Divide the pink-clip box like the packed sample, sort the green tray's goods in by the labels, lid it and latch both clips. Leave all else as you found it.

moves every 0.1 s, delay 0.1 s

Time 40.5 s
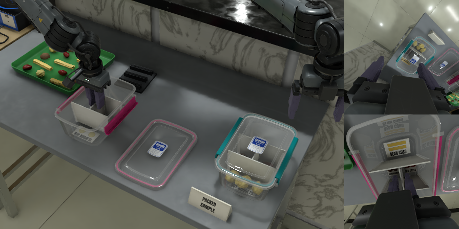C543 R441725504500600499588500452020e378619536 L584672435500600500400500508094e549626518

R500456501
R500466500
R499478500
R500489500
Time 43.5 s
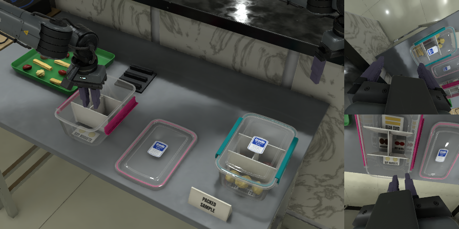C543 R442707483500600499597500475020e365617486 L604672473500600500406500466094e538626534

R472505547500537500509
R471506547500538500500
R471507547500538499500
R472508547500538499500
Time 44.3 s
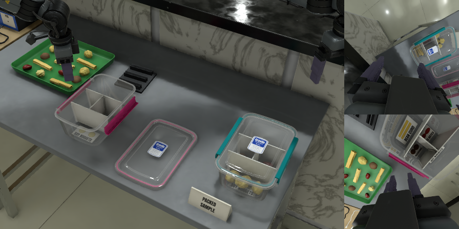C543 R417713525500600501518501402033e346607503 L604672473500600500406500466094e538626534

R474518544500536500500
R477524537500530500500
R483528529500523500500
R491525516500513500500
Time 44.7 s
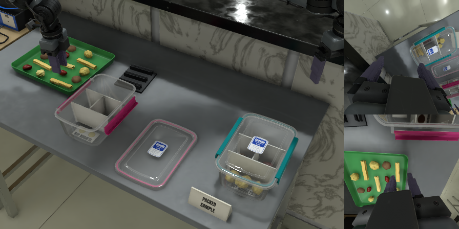C543 R405721544500600500467500406033e346606518 L604672473500600500406500466094e538626534

R497518506500505500500
R499509500
hold
hold
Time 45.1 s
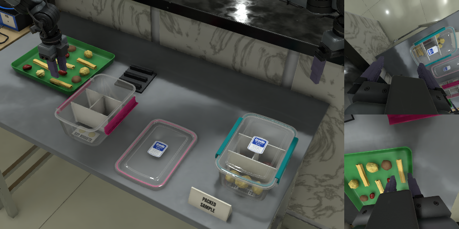C543 R403730548500600500455500411033e350608523 L604672473500600500406500466094e538626534

R500500500
R500502500500500500497
R499508501
R499514502
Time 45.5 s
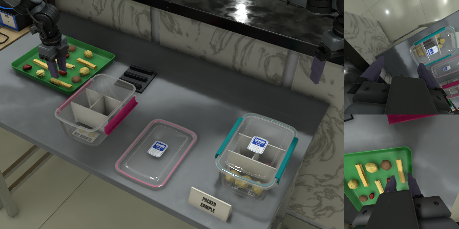C543 R403730548500600500455500411033e350608523 L604672473500600500406500466094e538626534

R499520503501501500497
R499524502
R500521500500500500497
R500516500500500500500
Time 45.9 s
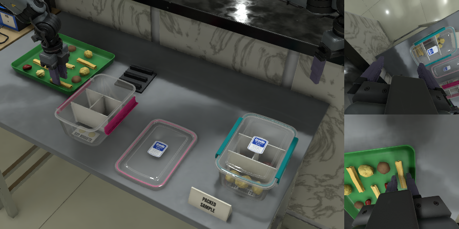C543 R402740549500600500454500411024e354612525 L604672473500600500406500466094e538626534

R499509500500500500497
R500503500
R500500500500500500497
hold
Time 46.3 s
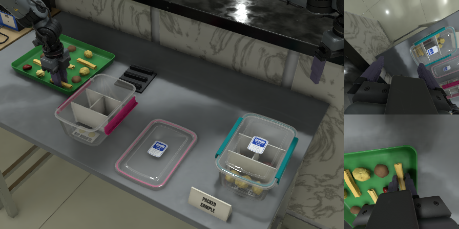C543 R402743549500600500454500411018e358614526 L604672473500600500406500466094e538626534

R500500500500500500497
hold
R500500500500500500497
hold
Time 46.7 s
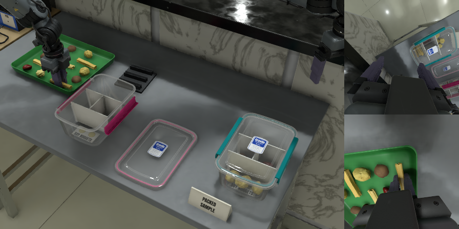C543 R402743549500600500454500411015e358614526 L604672473500600500406500466094e538626534

R500500500500500500497
hold
hold
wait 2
R500492500e494497495
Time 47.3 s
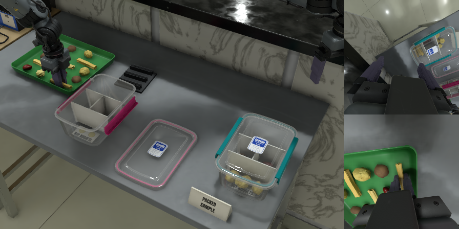C543 R402743549500600500454500411013e358614526 L604672473500600500406500466094e538626534

R500481500
R499468500
R501457500
R507452495
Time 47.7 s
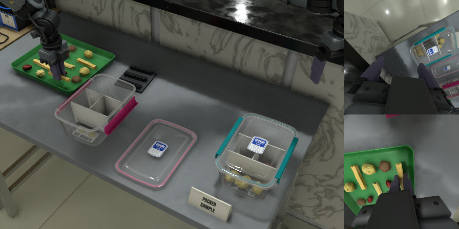C543 R402732549500600500454500411013e352610524 L604672473500600500406500466094e538626534

R516454489
R531467480
R543480472500501500500e511511492
R550489467e519518492
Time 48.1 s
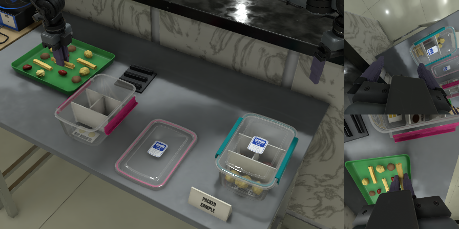C543 R412715543500600500454500411013e346605521 L604672473500600500406500466094e538626534

R550494468
R549496469
R549497468
R548502468500501500500
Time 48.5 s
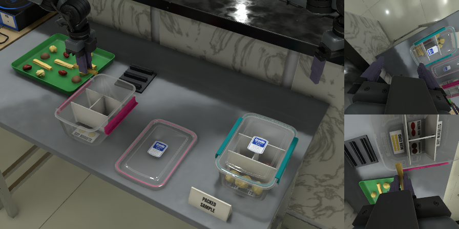C543 R434712529500600501453500412013e355613518 L604672473500600500406500466094e538626534

R543508472
R528521482
R512533492
R502539499
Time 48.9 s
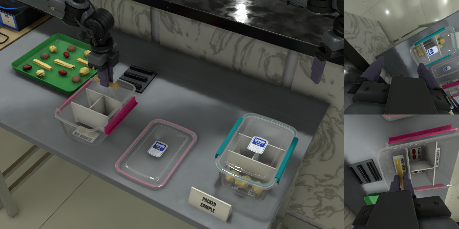C543 R449719519500600501453500412013e369621520 L604672473500600500406500466094e538626534

R500539501
R499536500
R499532500499500500503
R500524500
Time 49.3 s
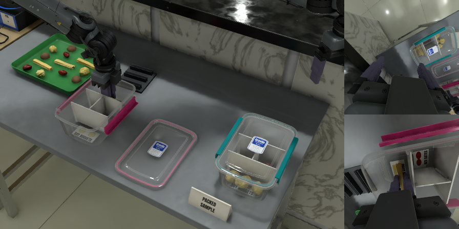C543 R449736519500600500453500412013e378624523 L604672473500600500406500466094e538626534

R501516500500500500507
R500508500
hold
R499500500
